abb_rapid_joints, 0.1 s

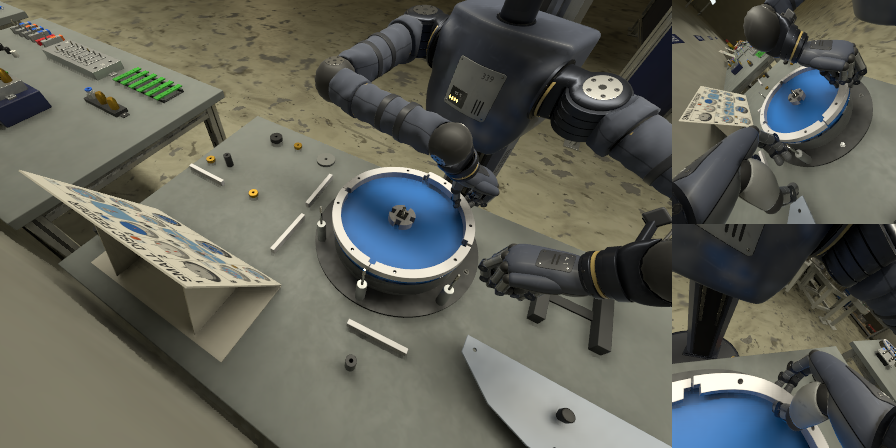R joints 88 -4 -88 92 120 -73 -62, 283 164 108, -1 0 -100, -90 44 1, 14, tips 14 32 124, 24 60 125, 5 61 125, -10 43 56, -22 42 51. L joints 71 80 -57 103 119 -82 -52, 441 351 172, 0 0 -100, -26 97 0, 32, tips 15 -23 124, 24 -70 125, 6 -70 125, -10 -40 66, -22 -40 59. Torso joints 602. Base. Camera 812 346 641, -38 -47 -80, -79 61 1
T_ROB_R: MoveAbsJ [87.7,-4.4,-87.7,91.7,120.3,-73.3,-62.2], vmax, fine, tool0;
T_ROB_R: g_MoveTo 13.6;
T_ROB_R: Set_thumb [14.0,32.0,124.4];
T_ROB_R: Set_index [24.2,60.4,125.3];
T_ROB_R: Set_middle [5.5,60.9,125.3];
T_ROB_R: Set_ring [-9.9,42.9,56.1];
T_ROB_R: Set_little [-21.9,41.8,50.6];
T_ROB_L: MoveAbsJ [71.0,80.2,-56.9,102.8,119.4,-81.8,-51.7], vmax, fine, tool0;
T_ROB_L: g_MoveTo 31.6;
T_ROB_L: Set_thumb [14.8,-23.3,124.0];
T_ROB_L: Set_index [24.0,-69.8,125.0];
T_ROB_L: Set_middle [6.3,-70.1,125.1];
T_ROB_L: Set_ring [-9.8,-40.4,66.2];
T_ROB_L: Set_little [-21.7,-39.5,59.3];
Set_torso [601.8];
Set_base [0.0,0.0,0.0];

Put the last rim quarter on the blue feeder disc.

T_ROB_R: MoveAbsJ [87.2,-4.4,-88.1,92.0,119.7,-72.9,-62.3], vmax, fine, tool0;
T_ROB_R: g_MoveTo 0.1;
T_ROB_R: Set_thumb [17.1,55.0,116.3];
T_ROB_R: Set_index [22.2,49.3,121.1];
T_ROB_R: Set_middle [5.2,49.3,120.0];
T_ROB_R: Set_ring [-10.1,42.3,56.0];
T_ROB_R: Set_little [-21.3,41.0,51.2];
T_ROB_L: g_MoveTo 31.7;
T_ROB_L: Set_thumb [15.0,-23.9,124.0];
T_ROB_L: Set_index [23.9,-69.2,125.0];
T_ROB_L: Set_middle [6.2,-69.5,124.5];
T_ROB_L: Set_ring [-9.8,-40.4,66.3];
T_ROB_L: Set_little [-21.5,-39.5,59.3];
